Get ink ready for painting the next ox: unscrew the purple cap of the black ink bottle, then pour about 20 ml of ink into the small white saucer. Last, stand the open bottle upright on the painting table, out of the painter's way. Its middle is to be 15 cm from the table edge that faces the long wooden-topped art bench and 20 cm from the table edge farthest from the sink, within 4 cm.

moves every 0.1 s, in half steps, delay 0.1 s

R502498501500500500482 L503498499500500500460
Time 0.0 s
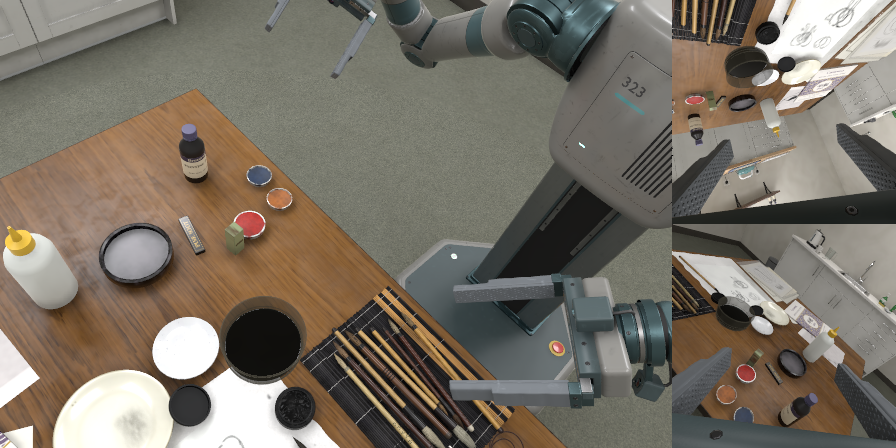C556 R502642430458540418413459525128e577683506 L553638300412546510478479405128e654675264

R489510500499504496500 L503498499482510502460
R467530499500512489500 L503498499456524505460
R441556498498522482500 L504498501431536509472
R418576496496528475500 L504498501416544510500
R405588498495534473500 L504498501409548512500
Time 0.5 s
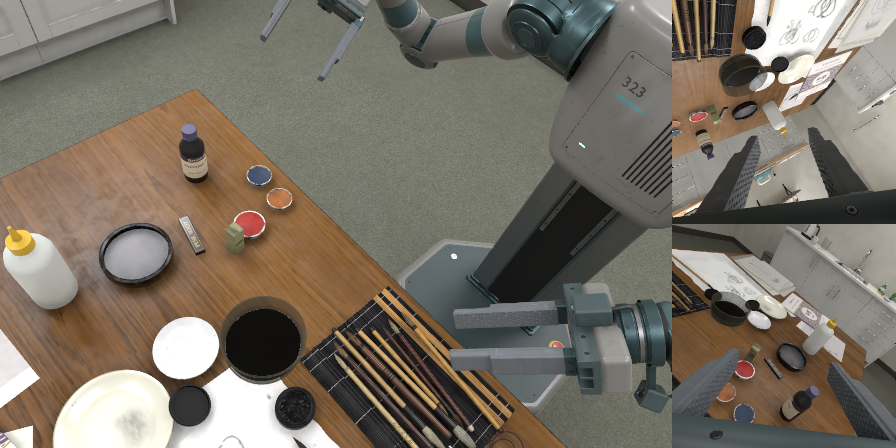C556 R497647430455542421412464531110e577683506 L553639300412546510468458415060e656672261

R399596498496536471500 L503498499407550511500
R397598497496538469500 L503498499407550511500
R397598497496538469500 L504498499407550511500
R399600498496538469500 L504498499405550511500
R403602499496536469500 L504498501405550511500
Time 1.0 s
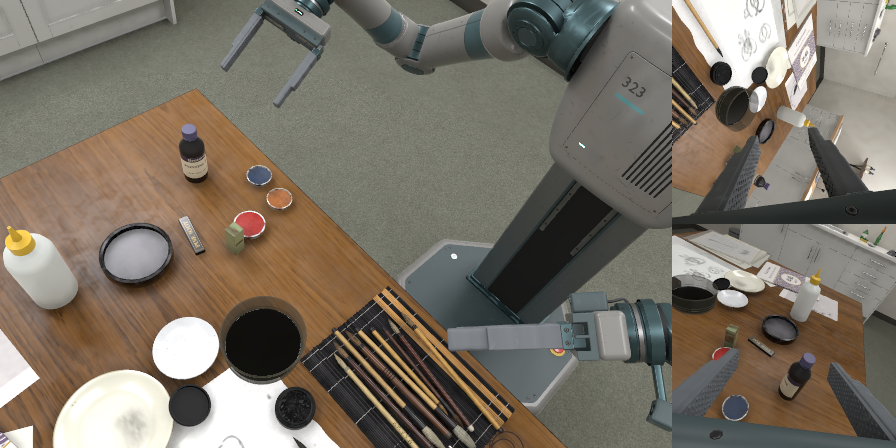C556 R477665429447549431416483552110e574685502 L553638300412546510453417469060e663661252

R416608498497534471500 L504498501405550511500
R436614496498530476500 L504498499407550511500
R458608493499524480500 L504498499407550511500
R477592494500518487500 L504498499407550511500
R489564494501512492500 L504498499423542508500
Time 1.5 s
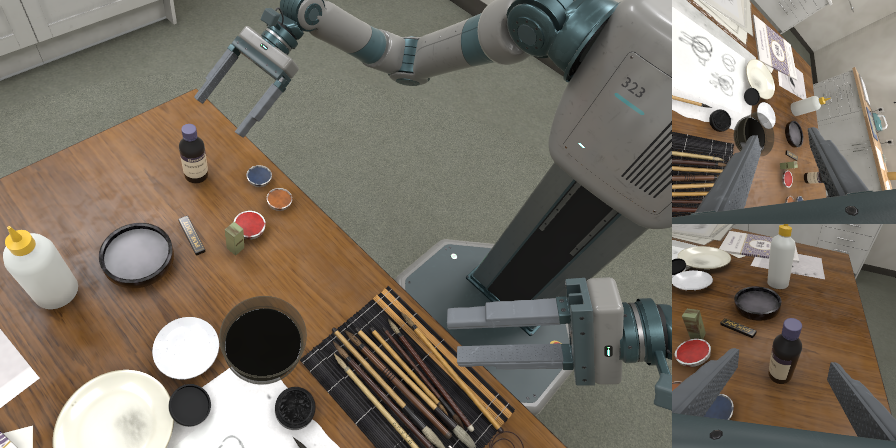C556 R463686428444557440426498567110e569689495 L553638300412546509460416538060e668650246

R497536497
L503498499476514502500
R502504501 L502500501
hold
hold
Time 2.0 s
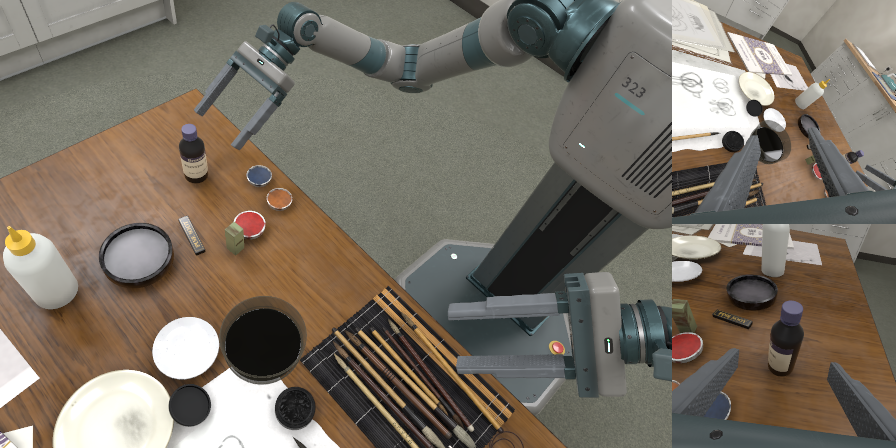C556 R462693428443559443429500570110e571692492 L553639300412546510470430565060e670644243

hold
hold
L504496501
R504494501 L506496502
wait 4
R488512485
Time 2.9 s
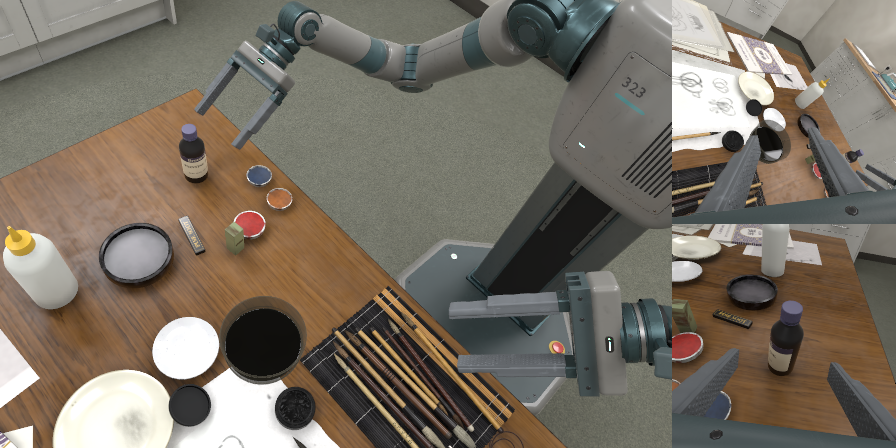C556 R462692428443559443429500570110e571692492 L554638300412546510471430565060e670644243

R475526470
R460540456 L503498499497500501500
R454546452 L503498499
R452550449
R452548449
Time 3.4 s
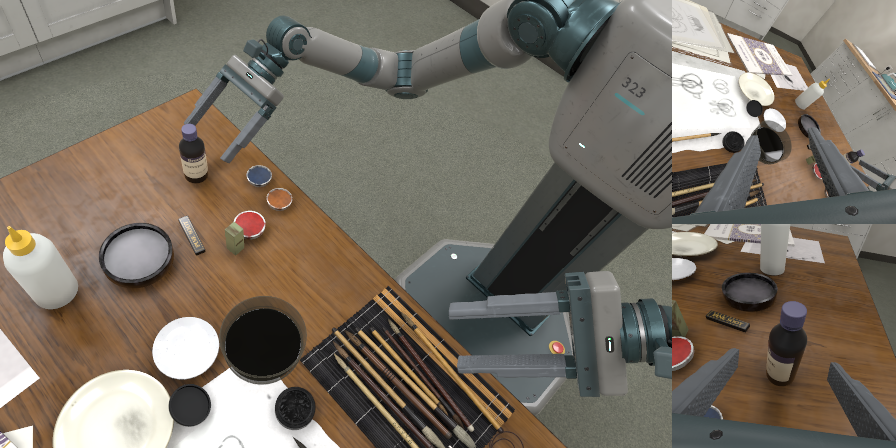C556 R456699421443559443429500570110e567694488 L554638300412546510471431566060e670644243

R457544453 L504498501498502499500
R463536461500500500460
R475524474500500500460
R488512485500500500460
R498504495500500500460 L503498499499500502500
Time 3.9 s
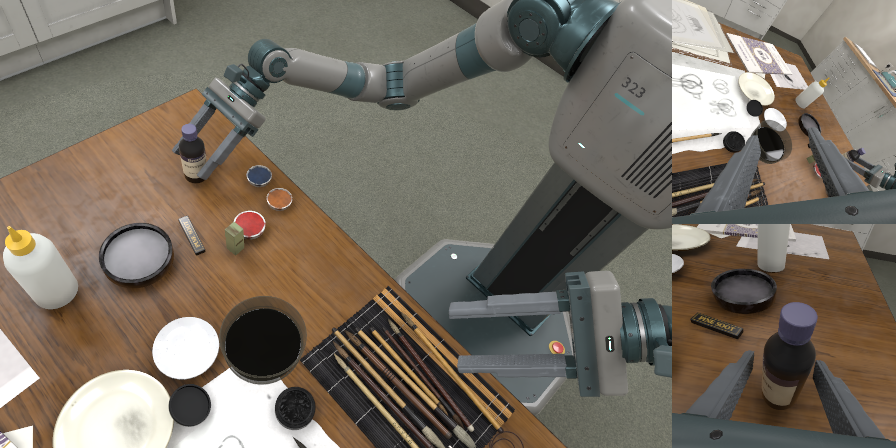C556 R448706414444559443429500570067e561696480 L554638300412547510471431567060e670643243

R501498498500500500460
R503498499500500500490
R503498499500500500490 L502498501
R502498501500500500490
hold
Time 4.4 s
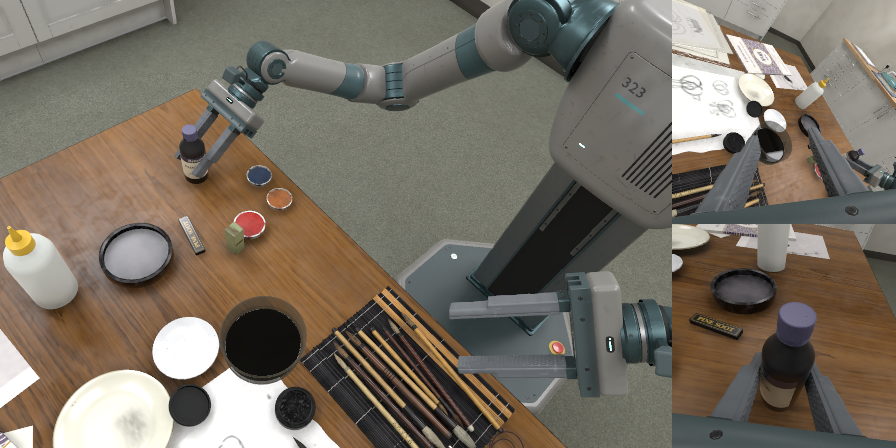C556 R448707413444559443429500570048e561696480 L554638300412546510471431567060e670644243

R502498501
hold
hold
R503466499 L495496502496502494500
R503432497500498500500 L486494503491504490500
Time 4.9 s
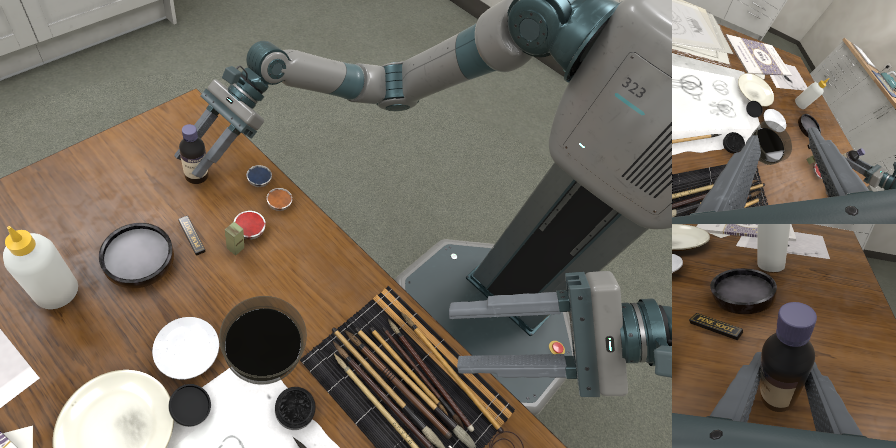C556 R448707413444559443429500570048e561696480 L554638300412546510471431567060e670644243

R510392484499490502500 L475488504486506485500
R520372467499478502500e437448526 L471488504482508479500
R538374441499466502500e430442524 L466486505481510476500
R551390416500460500500e429444515 L464488506479510476500
R566424394500458500500 L462490505480512474500
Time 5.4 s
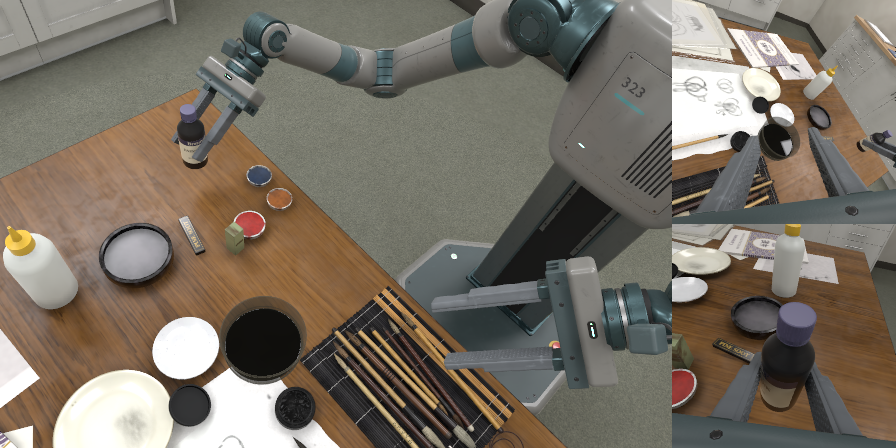C556 R451688408450559437422500562048e553690483 L548637301418557509467442574060e661635242

R574454378500460500500 L462490505480512474500
R577478368498462499500 L462494505480512474500
R581490363498464499500 L462494505482512474500
R581494363498464499500 L462498505482512474500
R581494361498464499500 L462498505482514474500
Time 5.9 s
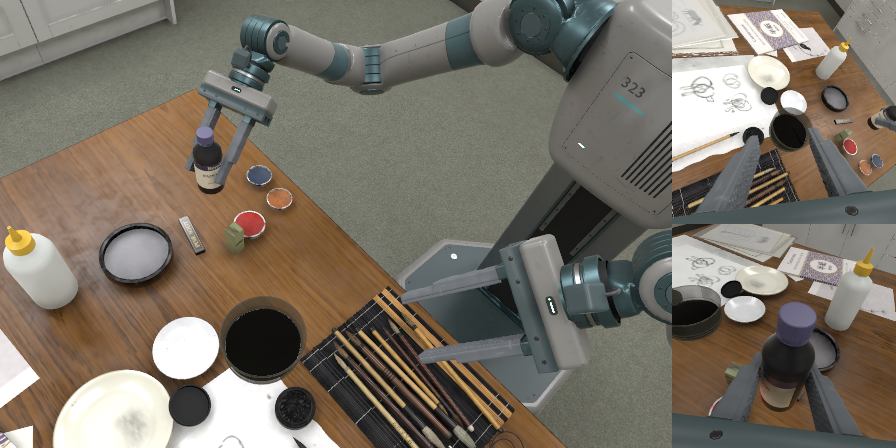C556 R464681384467559426409500541048e544686479 L540636302430571506465458584060e646623244

R581494361500464500500 L464502506482514474500
R581496363499464502500 L464504506482514474500
R583496364499464502500 L464506504483514475500
R583496364497466501500 L464508506484516473500
R583496364498466499500 L464510504486516474500
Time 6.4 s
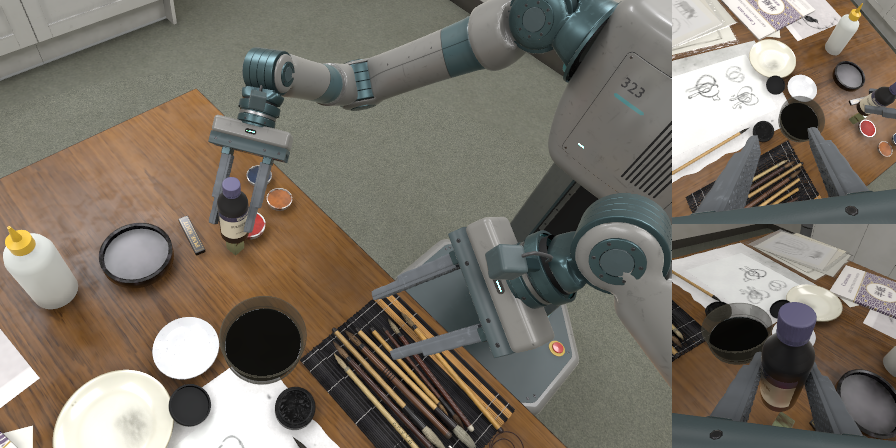C556 R479681359485559421402500518048e537687467 L532637303444583504467474591060e632613250

R583496364498466499500 L462512505486516474500
R582496366500464500500 L464516504486516474500
R582496366500464500500 L464518506486516474500
R582494366500466500500 L464520506486518474500
R582494366500466500500 L464522506488518474500
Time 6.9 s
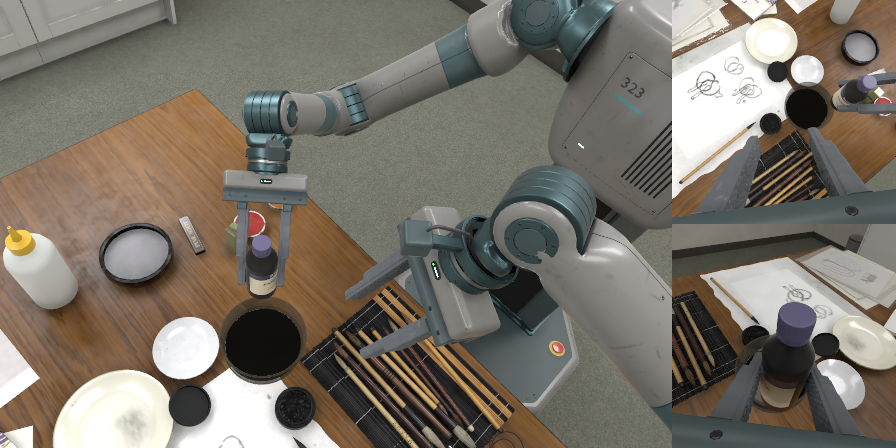C556 R494681333504559420400500495048e531688448 L525640304460592501474488596060e620606258

R581496368499466502500 L464522506488518474500
R581498370499464502500 L466526505490518473500
R576502383497460501500 L466526505490516475500
R567506401498456499500 L471524504491514478500
R552510427500460500500 L477518505493512483500
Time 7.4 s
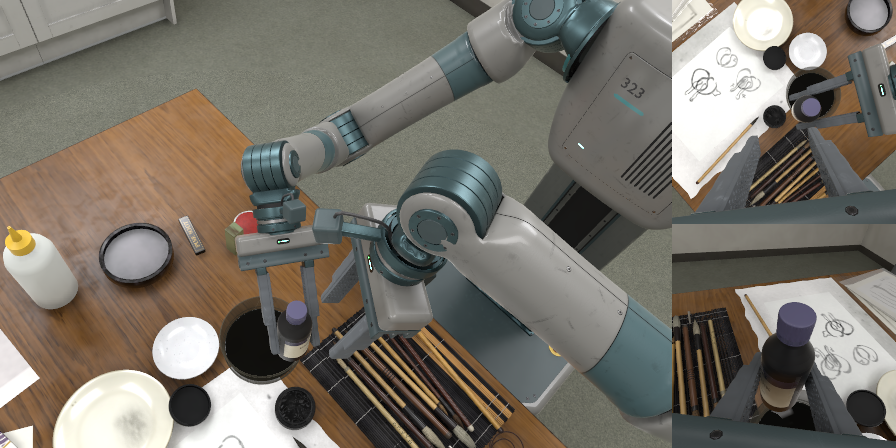C556 R509681308523559423404500472048e528687426 L517645305478597498484498599060e608602269

R536508451500468500500 L484512503494510487500
R523504472500480500500 L491508501496506492500
L497502501
hold
hold
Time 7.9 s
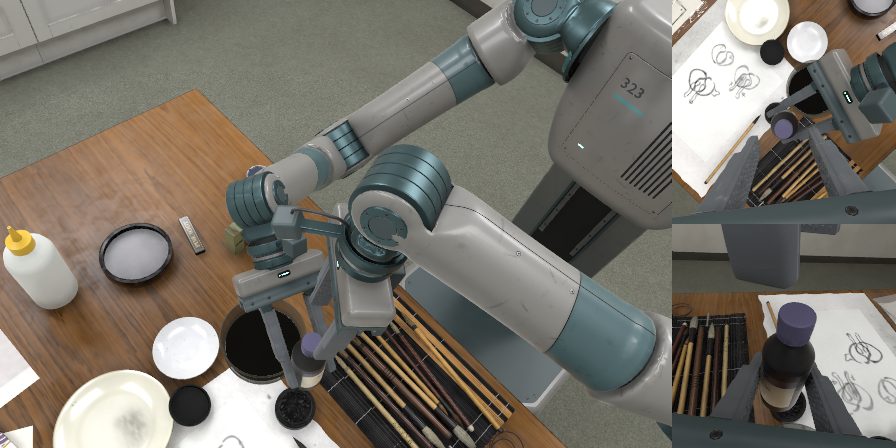C556 R515683300536559428411500455048e526684415 L514648305485599497490502599060e602600276

hold
hold
hold
L501516498503500492496
L499534496504500484500
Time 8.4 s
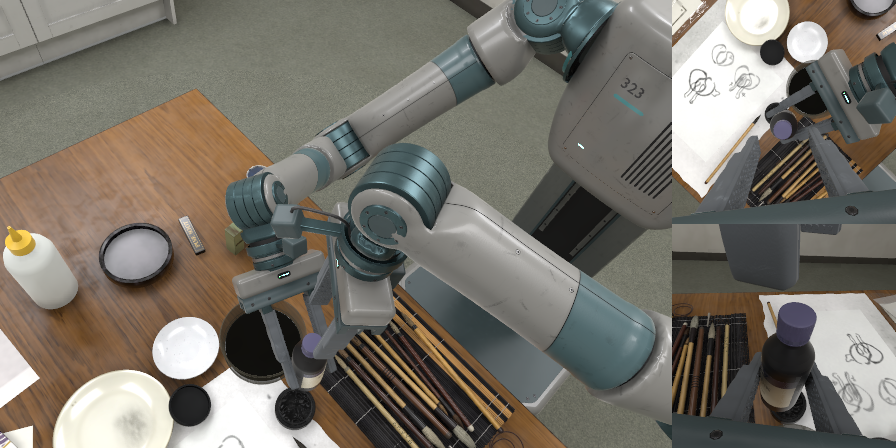C556 R515683300536559428411500455048e526684414 L514648305485599496490502599059e601600277

L498554495506500477500
L496564494505500474500
L497562497505500480500
L501552498502500488500
L503534499
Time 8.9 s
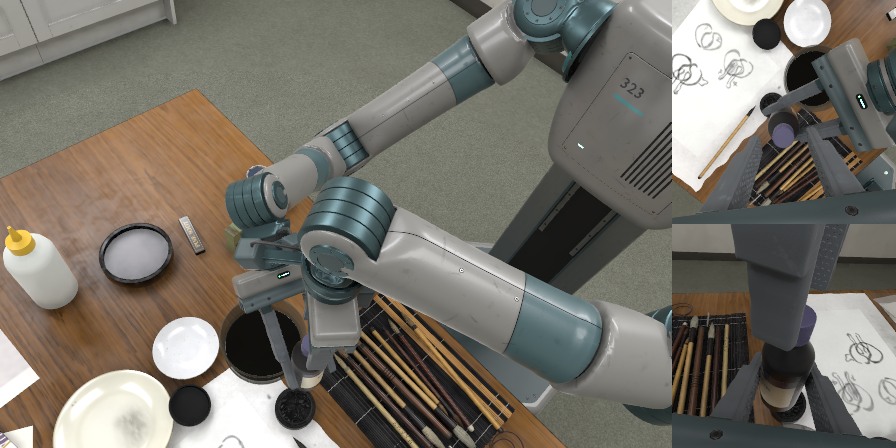C556 R515683300536559428411500455048e526684414 L513658304499600500490500599056e596604284

hold
hold
L504500499500500500460
L504498499500500500460
L504498499500500500462
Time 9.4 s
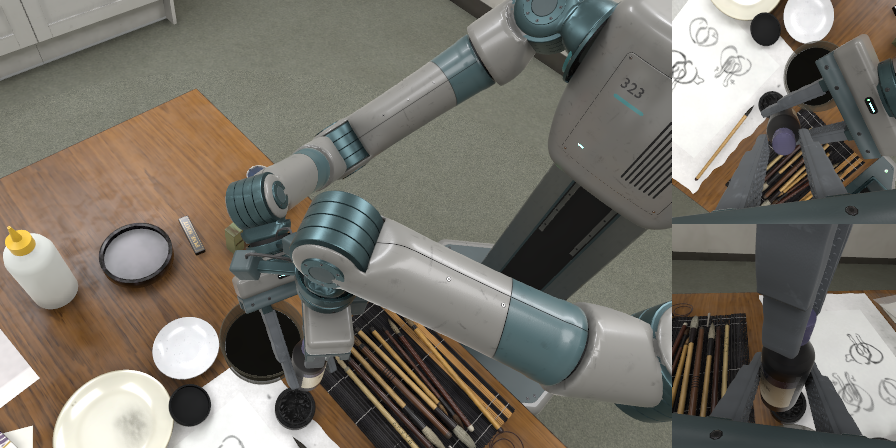C556 R515683300536559428411500455048e526684414 L513662304500600500490500599027e595606285

hold
hold
hold
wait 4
L504496499500472500500
L504496499500442500500
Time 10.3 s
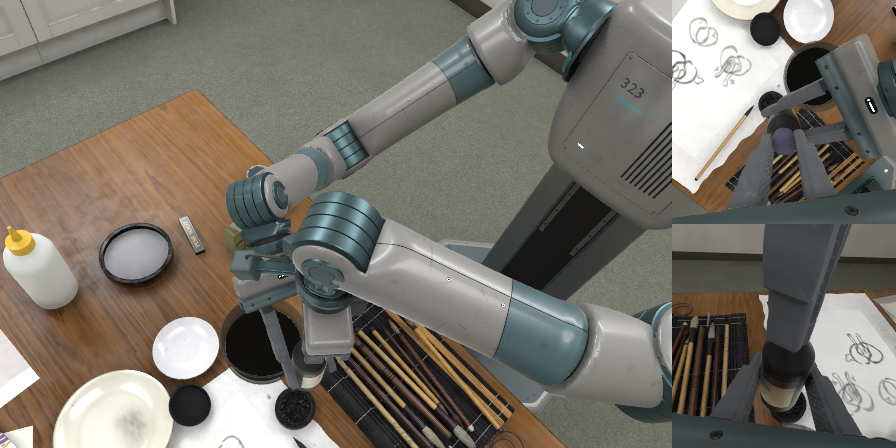C556 R515683300536559428411500455048e526684414 L513662304500600500490500599026e595606285

L504496499500402500500
L504496499500372500500
L504496499500352500500e496508505
L504496499500344500500
L504496499500344500500
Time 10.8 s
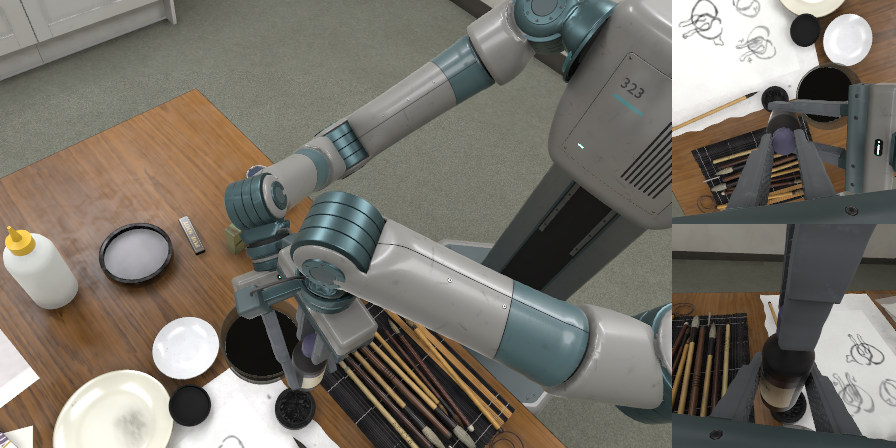C556 R515683300537559428411500455048e526683414 L513661304500600500437500577026e595606284

L504496499500344500500
L504496499500342500500
L504496499500342500500e493512508
L504496499500342500500
L504496499500342500500
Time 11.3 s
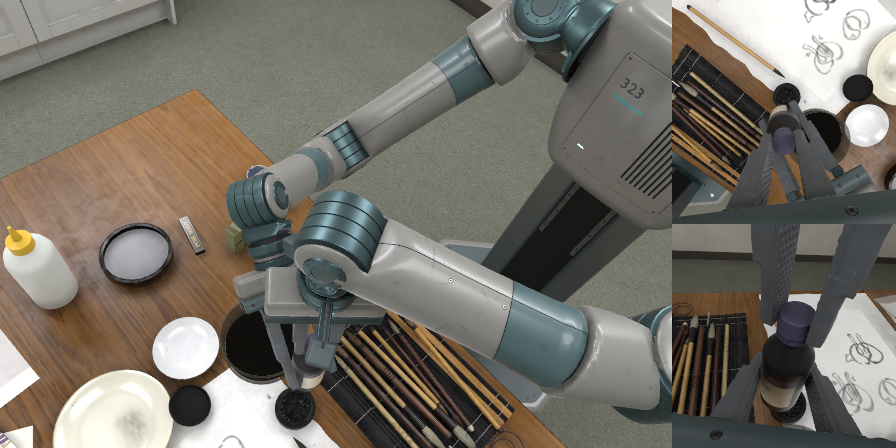C556 R515683300536559428411500455048e526683414 L513661304500600500401500485026e595607284

L504496499500342500500
L504496499500342500500
L506496500500342500500
R502496501498500499500 L506496500500342500500
L504496499500342500500
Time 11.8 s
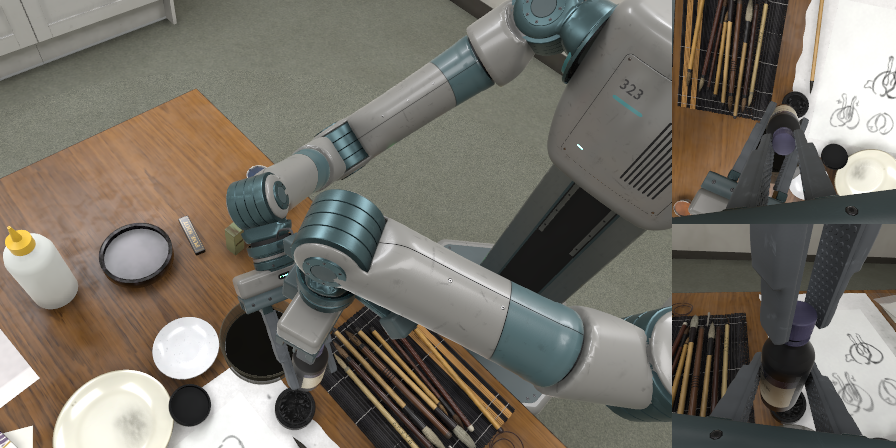C556 R515683300536559428411500455048e526684414 L513661304500600500463500407026e595609285

Re501498498 L504496499500342500500e494514511
L504496499500342500500
L504496501500342500500
L504496499502342501500
L504496499502342501500
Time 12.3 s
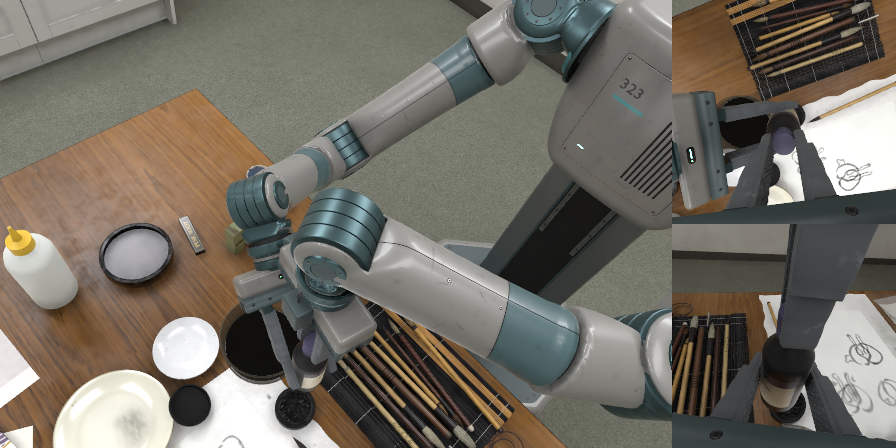C556 R515683300536559428411500455048e526684414 L513661304500600500561500421026e594611286

L506496500500342500500
L506496500500342500500
L504496501500342500500e493518513
L504494501500350500500
L504486501500388500500
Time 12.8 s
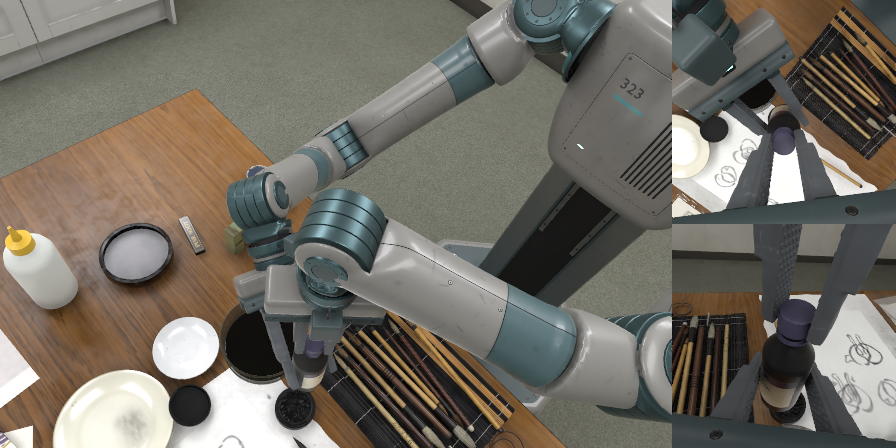C556 R515683300536559428411500455048e526684414 L513661304500600500599500513026e594613286

R504498501e501500496 L504474501500434500500e495482507
Re502502494 L504456501500470500500e497456503
L504442499e499438502
L504442499e499436504
L504448499e498446506
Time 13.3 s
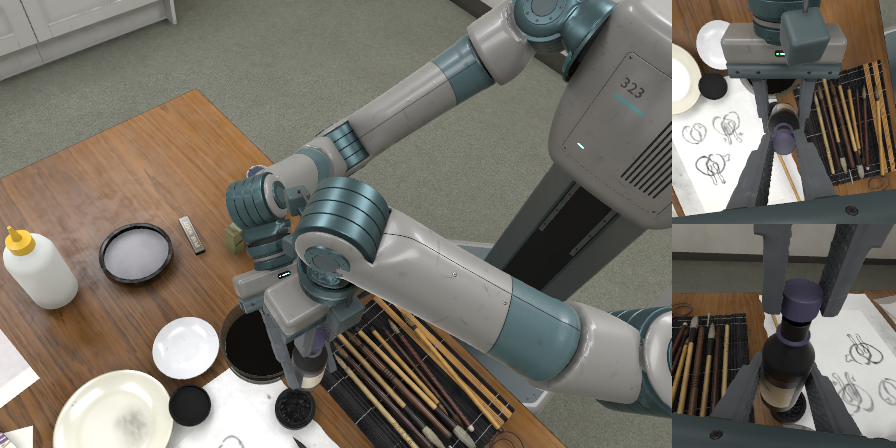C556 R515683300536559428411500455048e526684414 L513656304500600500581500558026e594610287

hold
L504480501
hold
hold
hold
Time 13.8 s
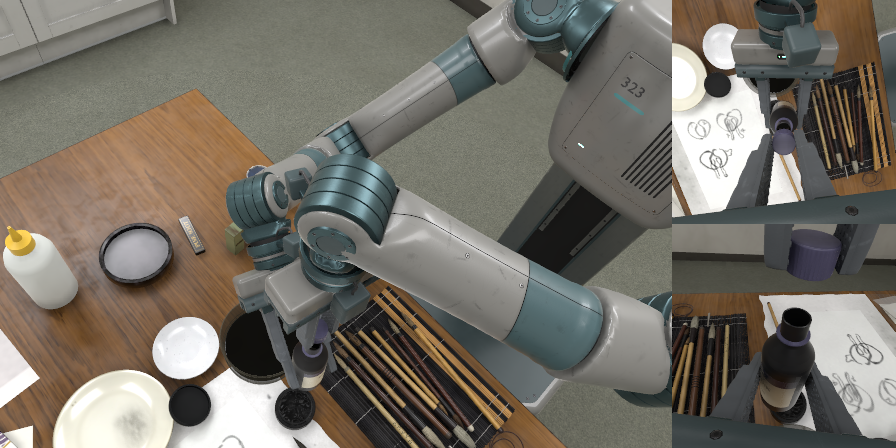C556 R515683300536559428411500455048e527684414 L513649304500600500581500559026e594603287

R495494502503504503500 L525492524500506500500e511490487
R487492506507508509500 L550488550500514500500e527476467
R476488513512512513500 L576484578500522500500e534458457
R470486519515514516500 L592488599500528500500e533452461
R454490528517516517500 L594502617503530499500e527454473
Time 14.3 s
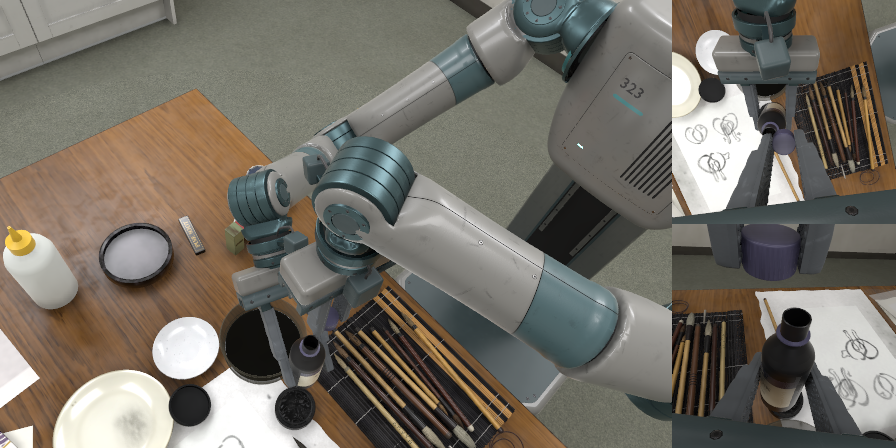C556 R513682301532562428409498458048e525683415 L518648310499600499584501554026e597600283

R438492535519518518500 L586518627503532497500e511464493
R426496541519518518500 L574532631503534497500
R418498545519518519500 L564546636503534497500
R414500550519518519500 L556556635501536498500
R414500550519518519500 L551568631501536498500
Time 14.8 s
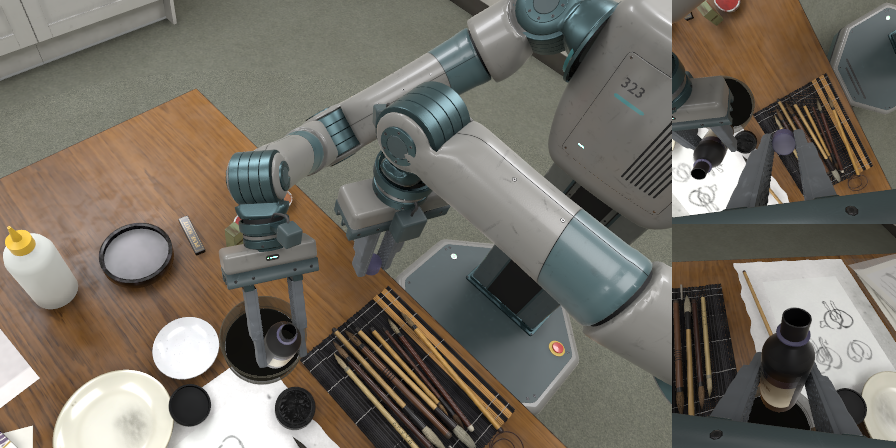C556 R502682307517573434406492468048e520677418 L532651333500600499593501536026e599593281

R413500552519518519500 L546584616500536500500
R413500552519518519500 L541604600502536501500
R412500551519520519500 L531620575502534501500
R412500551519520519500e483478511 L524636553502534501500e482596521
R412498551520520520500e476466515 L516644533502532501500e490612516
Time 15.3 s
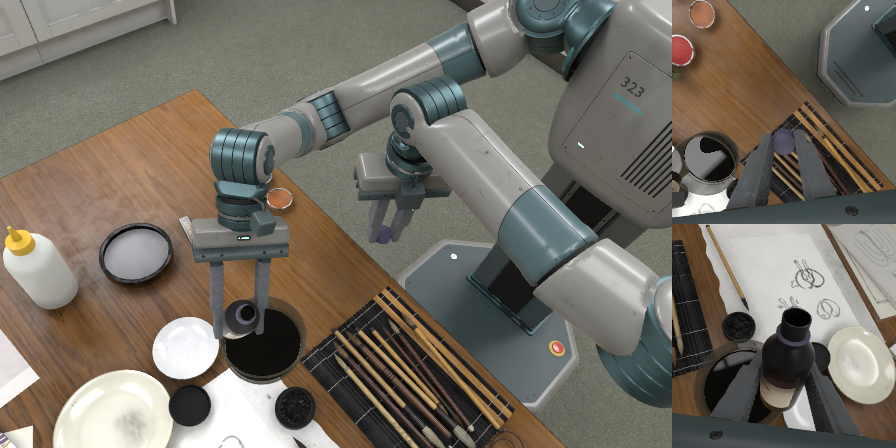C556 R484682316500581442404484477048e515671422 L540668354500600499599500513026e593602288

R413498552520518520500 L512648521502532501500
R413498554520518520500 L510650514500530500500
R413498554519518519500 L509648512500530500500
R415504553519518519500 L507634509499524502500
R420512550519518519500 L507616505499518502500
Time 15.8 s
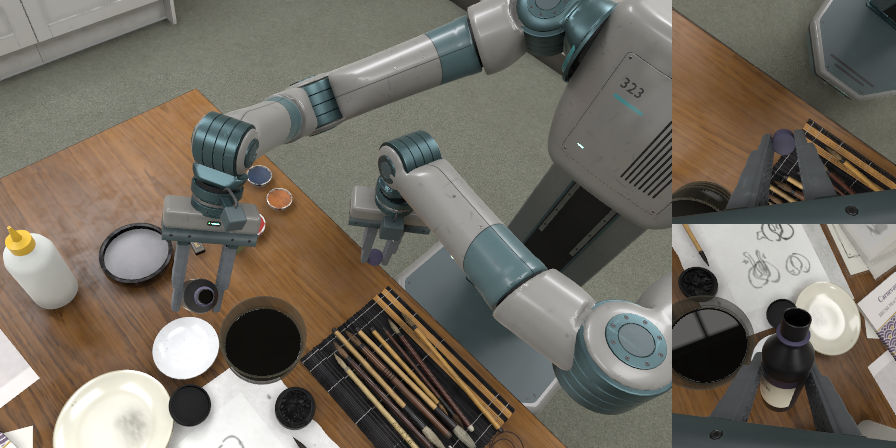C556 R467683326483587454404474486048e510665425 L542697359501600500600499492026e592622291

R431532543519518519500 L506592502
R445550535517518517500 L504570501
R460562528515516516500 L504544501
R471564522514514514500e510516501 L502522501500500500529
R482554515510510512500
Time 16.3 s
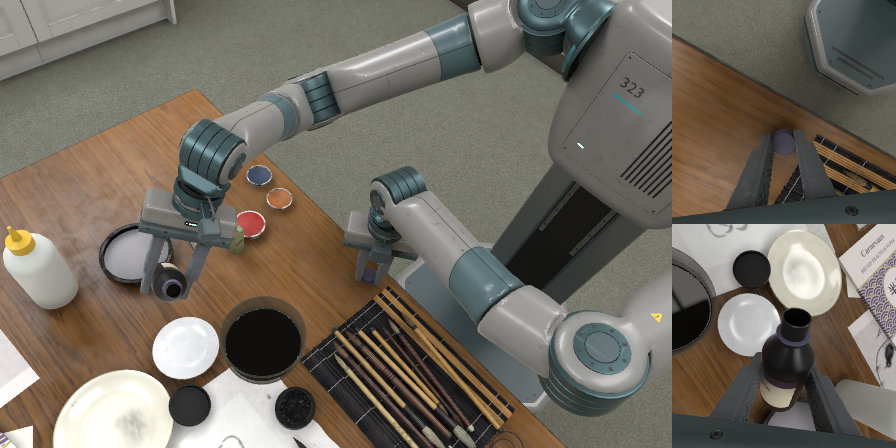C556 R454690334468589467407464494048e510664426 L542715360500600500599500484026e593633293

R488540509507506509500
R496524505504504506500
hold
R502502501
hold
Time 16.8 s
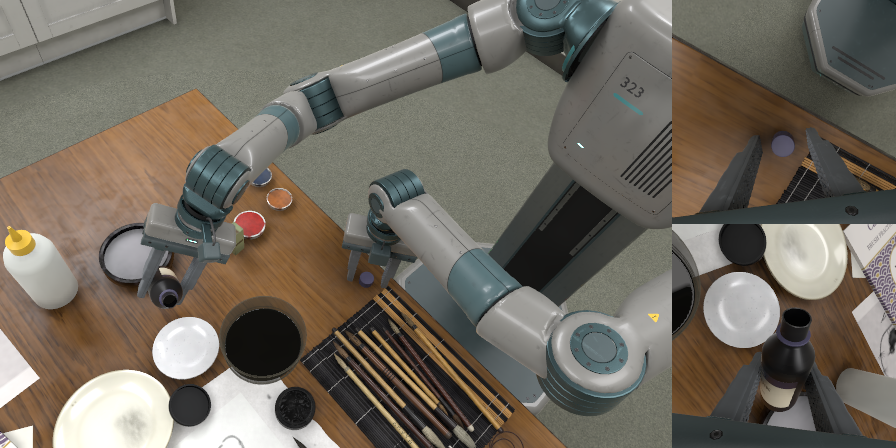C556 R451698336462588473409459496048e511666427 L542716360501600500599499484055e593634293

hold
hold
hold
R499498508514500507500 L503464499
R494502517529500515500 L503428497501500503500
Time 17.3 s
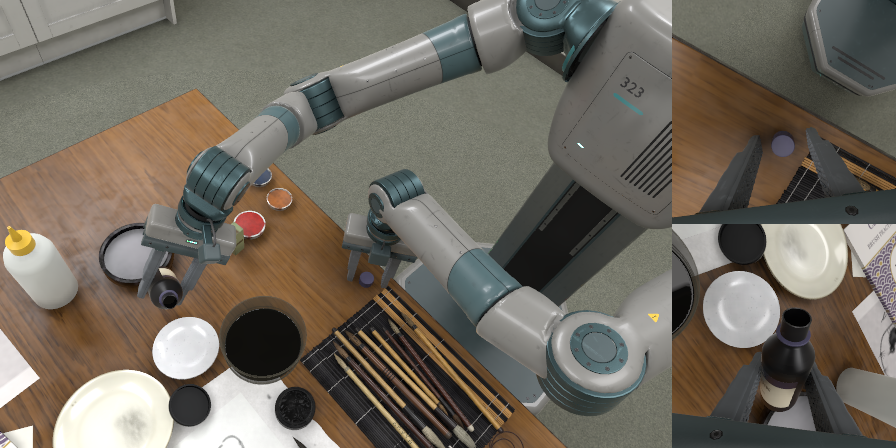C556 R451698336462588473409459496048e511666427 L542716360501600500599499484055e593634293

R492506523541500521500 L503394486504500512500
R491508524546500525500 L503382469509500522500
R492508523548500526500 L504392455513500534500
R493510521548500526500 L504406442517500542500
R494510517546500525500e499488451 L505418438517500547500
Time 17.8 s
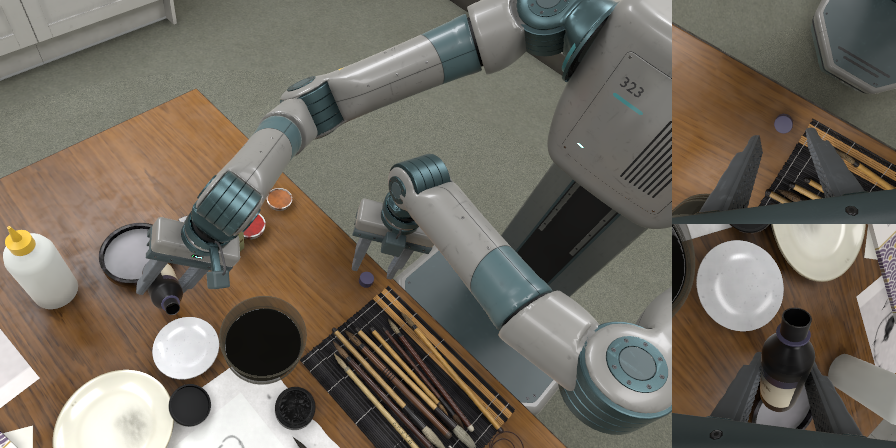C556 R449700340451587494414450486048e510664421 L542700356491600503598509484055e596625284

R495510515542502524500e502490454 L506424436519500549500
R498508512537502522500e502492458 L506426434519500549500
R499506508530500517500 L506424434518500551500
R500502506524500515500 L508424435519500549500
R501498504519500511500 L508426437517500548500e622522414
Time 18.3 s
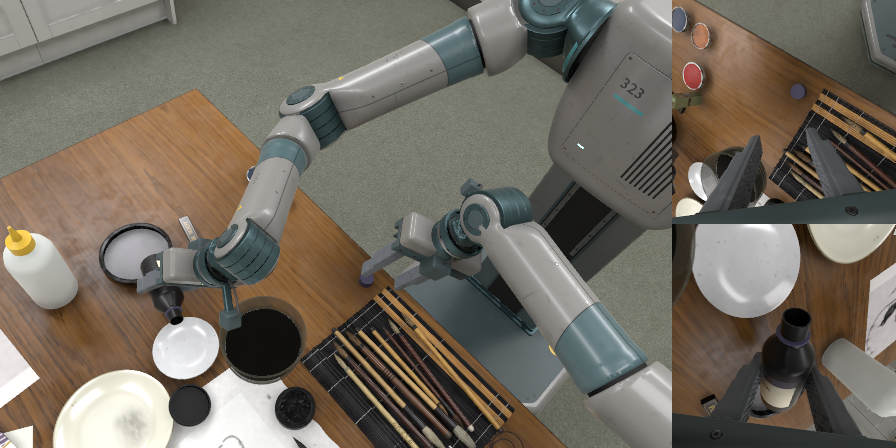C556 R448703342438577517422444472048e511663413 L543685344460591514590541487055e615623263

R501496503514500507500 L507436445515500541500
R504496501511500506500 L507450456511500534500
L505468474
L503482486504500512500
hold
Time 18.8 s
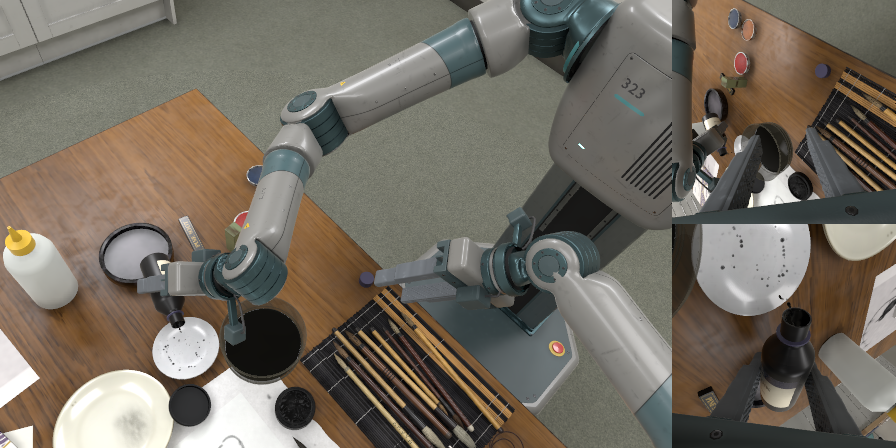C556 R447703343434571524425443466048e511662409 L544674334439576522576564492055e634627251

hold
hold
R502496501
hold
hold
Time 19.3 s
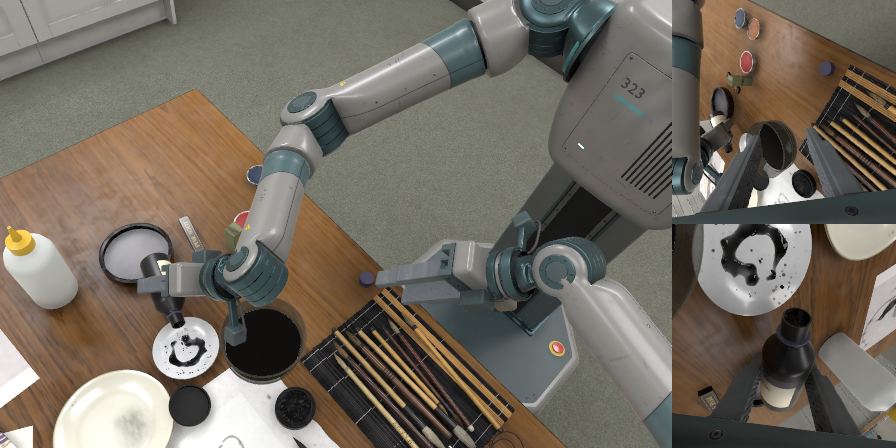C556 R447703343434571524426443466048e511662409 L544673333437574522575566493055e636628250

hold
L501500503
hold
hold
hold
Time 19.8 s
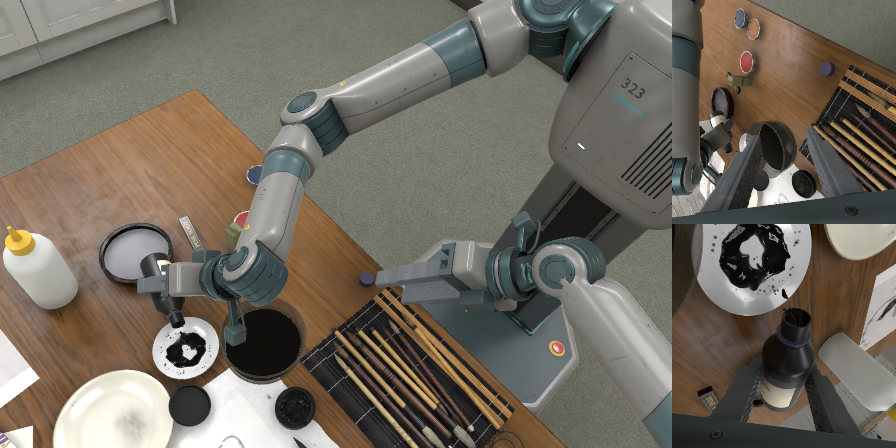C556 R447703343434571524426443466048e511662409 L544673333437574522575566493055e636628250

L502498501
hold
hold
hold
hold
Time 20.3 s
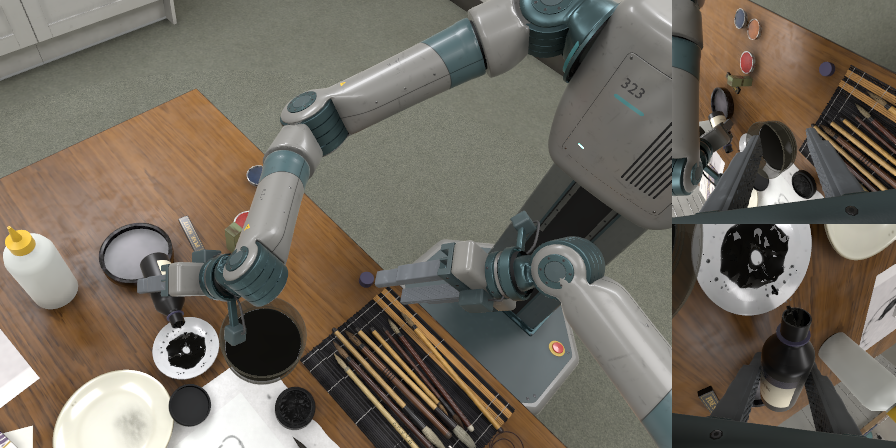C556 R447703343434571524426443466048e511662409 L544673334437574522575566493055e636628250

hold
hold
hold
hold
R502496501502500501500
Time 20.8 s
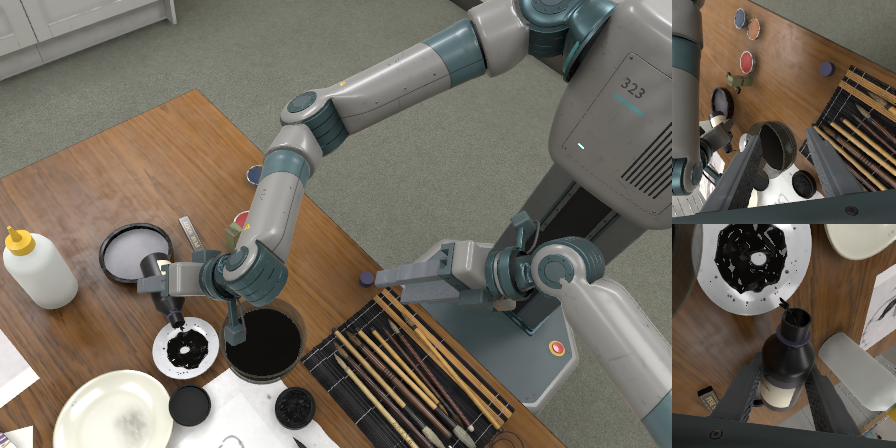C556 R447703343434571524426443466048e511662409 L544673334437574522575566493055e636628250

R502496501504500501500
hold
hold
hold
hold
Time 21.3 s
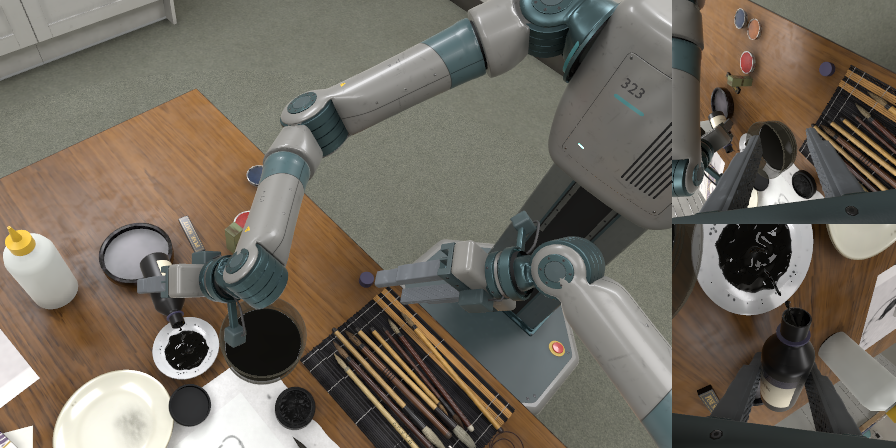C556 R447703343434570525426443465048e511662409 L544673334437574522575566493055e636628250

hold
hold
hold
R502496501498500499500
R503496499487500493500
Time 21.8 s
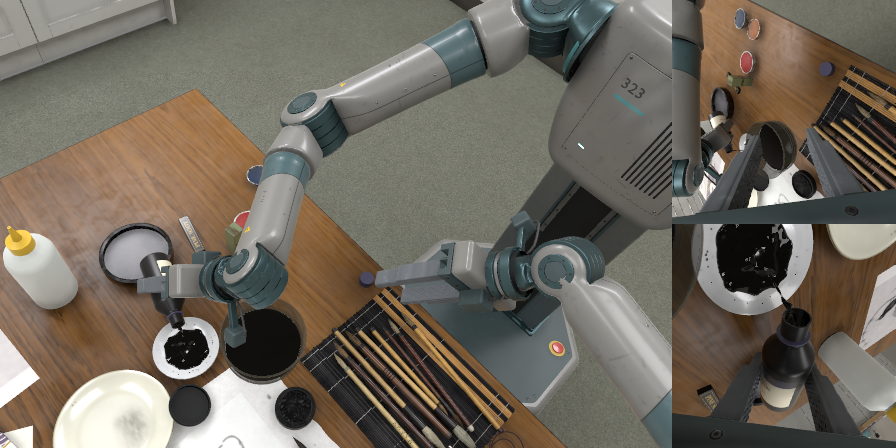C556 R447703343434570526426443465048e511662409 L544673334437574522575566493055e636628250

R506494496473500486500
R506490494464500483500
R506488494461500480500
R507486492464500481500
R507486492471500485500
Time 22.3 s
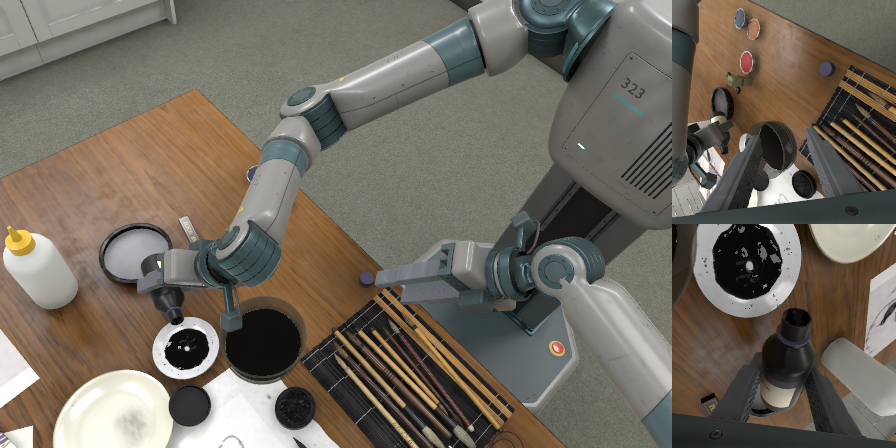C556 R448703342440579514421444473048e511663414 L544673334437574522575566493055e636628250

R506488494480500491500
hold
hold
hold
hold
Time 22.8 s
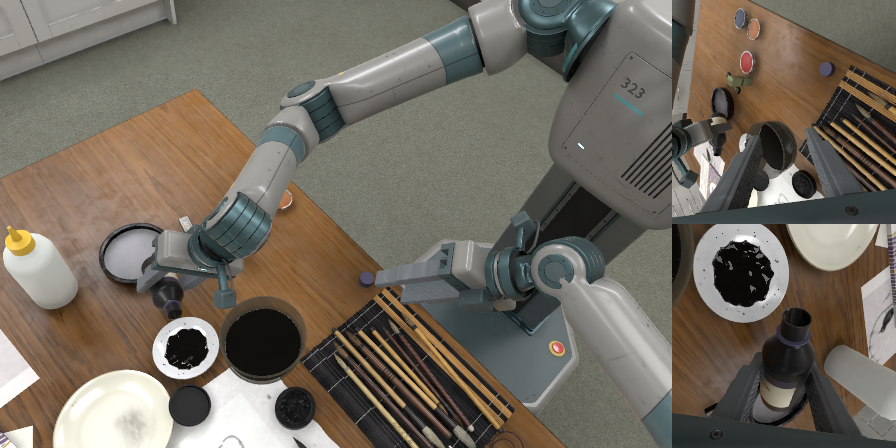C556 R448701341446584503417447481048e511664418 L544673334437574522575566493055e636628250

R502496501498500499500
R504492495491500495500e496494505
R507486492481500489500
R508480488471500485500
R510476489462500480500
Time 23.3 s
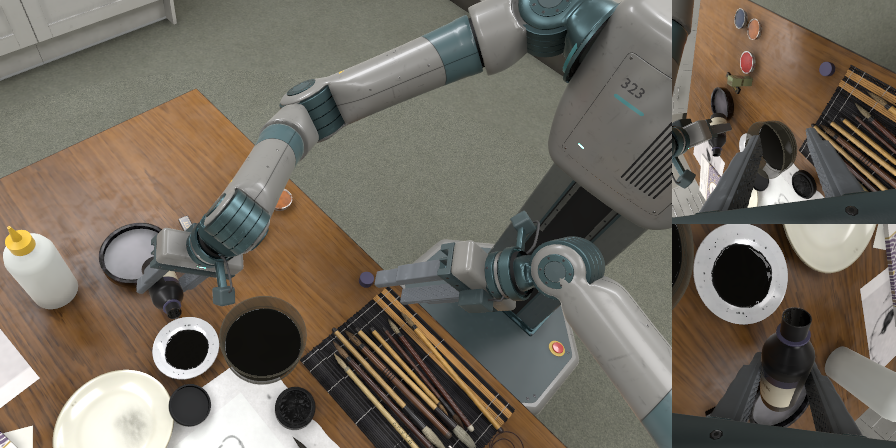C556 R449701340447585500416448483048e510664419 L544673334437574522575566493055e636628250

R509474499458504481500
R502474518455508482500
R493476544456514486500
R484482569457520489500e515520601
R475486593458526492500e520520616
